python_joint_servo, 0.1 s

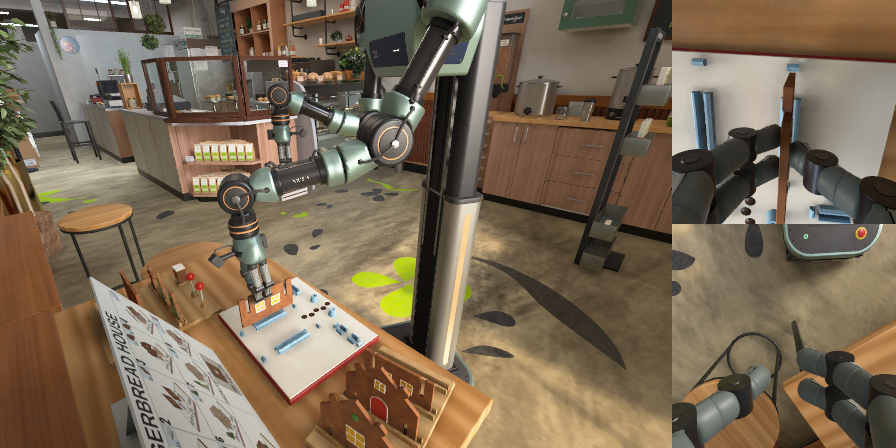R joints -2 -4 117 -5 -115 -92, 388 -224 260, 0 0 -100, 0 100 0, 17, tips 0 -18 146, 12 17 147, -12 17 147. L joints 23 0 57 -3 -83 117, 518 250 106, -5 5 -100, 44 -89 -7, 1, tips 0 10 145, 12 -8 146, -12 -8 146. Torso joints 918. Base. Camera 493 872 546, -22 -88 -42, -97 26 -2
right.servo_j([-0.036, -0.072, 2.050, -0.080, -2.013, -1.608])
right.gripper.move(0.017)
right.move_thumb(0.000, -0.018, 0.146)
right.move_index(0.012, 0.017, 0.147)
right.move_middle(-0.012, 0.017, 0.147)
left.servo_j([0.399, 0.000, 1.004, -0.054, -1.451, 2.039])
left.gripper.move(0.001)
left.move_thumb(0.000, 0.010, 0.145)
left.move_index(0.012, -0.008, 0.146)
left.move_middle(-0.012, -0.008, 0.146)
torso.move(0.918)
base.move(0.000, 0.000, 0.000)

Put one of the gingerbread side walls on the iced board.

right.servo_j([-0.036, -0.071, 2.051, -0.079, -2.013, -1.607])
right.gripper.move(0.018)
left.servo_j([0.416, 0.002, 0.942, -0.046, -1.413, 2.039])
left.gripper.move(0.000)
left.move_thumb(0.000, -0.003, 0.139)
left.move_index(0.012, 0.003, 0.142)
left.move_middle(-0.012, 0.003, 0.142)
